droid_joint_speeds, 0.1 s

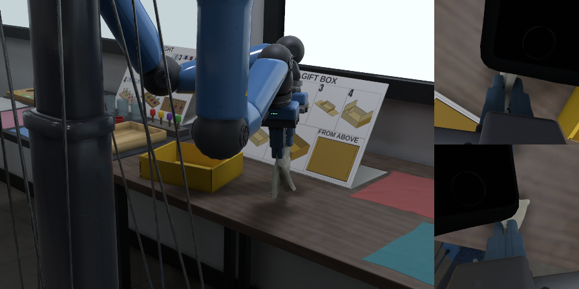R joints -19 -12 125 -1 -103 -5, 366 -119 144, 16 4 -99, 41 -91 3, 3. L joints -35 21 85 9 -108 -119, 447 -83 146, -12 -10 -99, -40 91 -4, 10. Torso joints 757. Base. Camera -687 -894 553, 70 65 -29, 68 -73 1

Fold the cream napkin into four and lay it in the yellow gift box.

[-0.20, 0.13, 0.05, -0.07, -0.15, -0.55, 0.95, 0.23, -0.31, 0.61, 0.08, -0.10, 0.53, 0.91, 0.000, 0.000, 0.000, 0.00]
